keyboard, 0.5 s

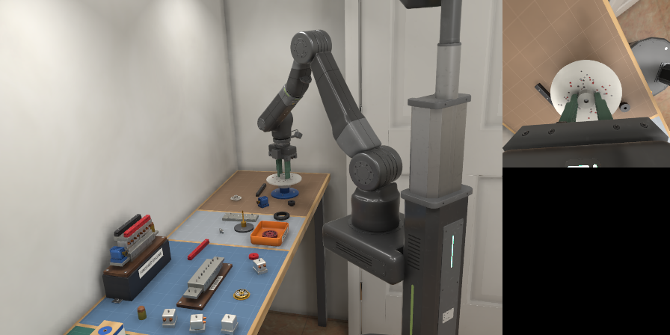R 85 605 1749, 0 100 0, 68 0 -74, 31. Camera 688, -2 31 95, 100 7 0

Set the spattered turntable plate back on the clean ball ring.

> a1 f8 w1 q15 x30
